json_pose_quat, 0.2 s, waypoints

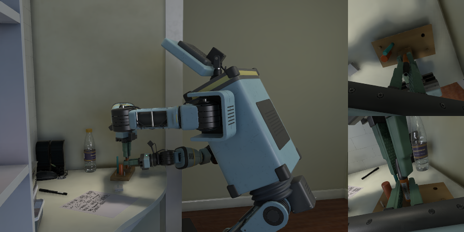R 581 71 68, 84 53 -9, 53 -85 0, 15. L 577 68 111, 0 0 -100, -6 -100 0, 14. Base. Camera -380 1300 506, 48 -87 -13, -87 -49 0
{"right": {"position": [0.581, 0.071, 0.068], "rotation": [0.185, -0.709, -0.206, -0.649], "gripper": 0.015}, "left": {"position": [0.577, 0.068, 0.111], "rotation": [0.001, 1.000, -0.028, -0.002], "gripper": 0.014}, "base": [0.000, 0.000, 0.000]}

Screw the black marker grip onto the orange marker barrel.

{"right": {"rotation": [0.186, -0.708, -0.205, -0.650], "gripper": 0.000}, "left": {"position": [0.577, 0.067, 0.111], "rotation": [0.001, 0.965, -0.261, -0.002], "gripper": 0.000}}
